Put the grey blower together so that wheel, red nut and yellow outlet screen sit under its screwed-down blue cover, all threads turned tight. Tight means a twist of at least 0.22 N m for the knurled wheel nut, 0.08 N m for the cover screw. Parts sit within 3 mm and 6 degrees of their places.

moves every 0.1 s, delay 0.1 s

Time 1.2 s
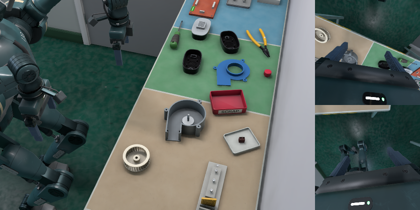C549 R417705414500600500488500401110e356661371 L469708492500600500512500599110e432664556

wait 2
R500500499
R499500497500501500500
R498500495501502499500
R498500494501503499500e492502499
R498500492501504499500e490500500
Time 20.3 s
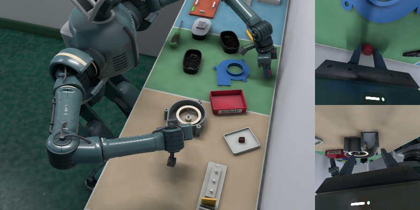C549 R513747436509564576400509504076e435701385 L613764520528596492527500596031e553692582

R495510491510508509500 L500500500500500500496
R497506496504503504500
L500500500500500500496
R500501500500500500500
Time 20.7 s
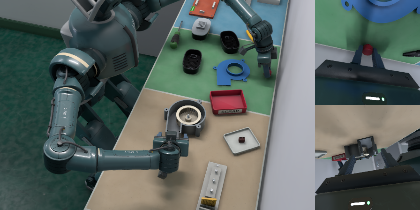C549 R511750433510557582401500511076e433703384 L613764520528596492527500596028e553692582

L500500500500500500496
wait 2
L500497500
L500491500
L499477500
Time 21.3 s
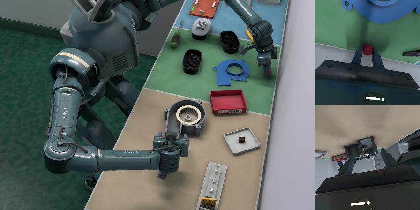C549 R511750433510557581401500512076e433703384 L613762520528596492527500596027e553692582

L497465499499497501500
L491460494496488503500e495481500
L484461489493478505500e495480497
L475472483489465507500e495483497
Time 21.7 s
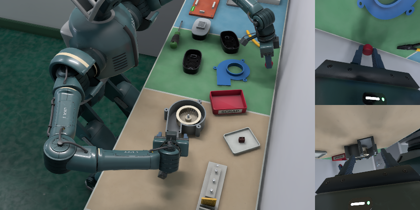C549 R511750433510557581401500511076e433703384 L610748518527596492515505599027e552686583

L468485478487455509500e496487495
L466495476486451511500e498490493
L466499475487450511500e499492491
L465501475488449511500e498490490
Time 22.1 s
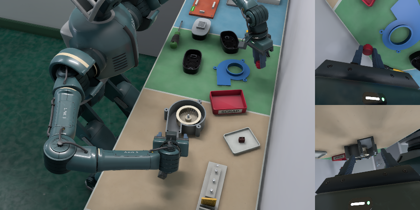C549 R511750433510557581401500511076e433703384 L595742507519597489441521578027e550679580

L464501475488448512500
L464500475489448513500
L465500475490449513500
L465500475492448513500e496487484
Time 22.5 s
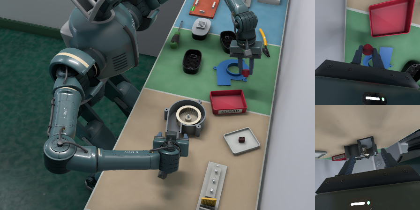C549 R511750433510557581401500511076e433703384 L579742496511598485402513512027e549675575

L465500475493447513500e495485482
L465500475494448514500e494486482
L465501475494448515500e493487481
L465500475495448515500
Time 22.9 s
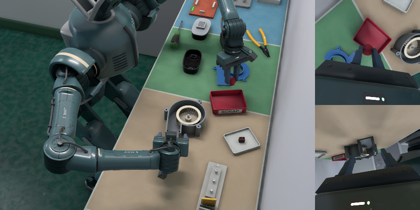C549 R511750433510557581401500511076e433704384 L564742485504598482422491438027e547669566

L465500476497448515500
L465500475498448515500
L465500475498449516500
L465500475499449517500e485483475
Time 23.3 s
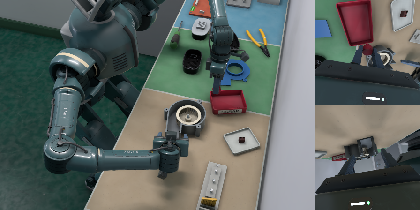C549 R511750433510557581401500511076e433704384 L551742476498598479481479404027e543664559

L465500475501449517500e482483473
L465501476502449517500e481486473
L466503476502451517500e481488474
L471508479503457516500
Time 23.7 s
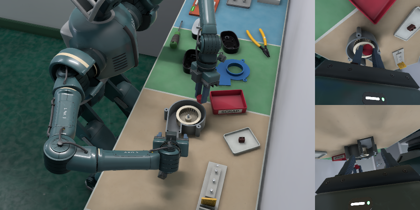C549 R511750433510557581401500511076e433703384 L535743465490597476558486420027e536658547

L477511483503465513500
L486510490502478508500
L494506496500491503500
R500500500 L498503499
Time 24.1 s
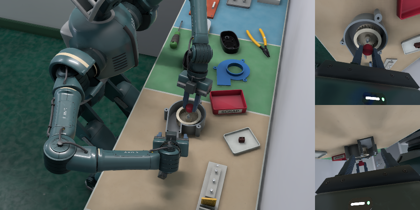C549 R511750433510557581401500511076e433703384 L527747459485595474588500452027e530655537

hold
L500500500500500500500
hold
R500500501 L500501500
R501502505 L500506501
R501505510 L499511501501501501500
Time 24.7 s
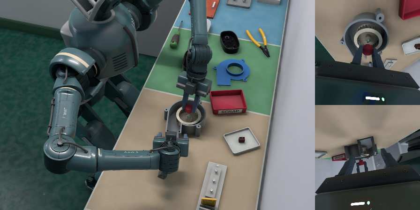C549 R511750433510557581401500511076e433703384 L526747458485595473588500453027e530655537

R502508515501500500500 L499511501
R502509517 L500507500500500500500
R502507514 L500505500
R501506510e503499500 L500505500
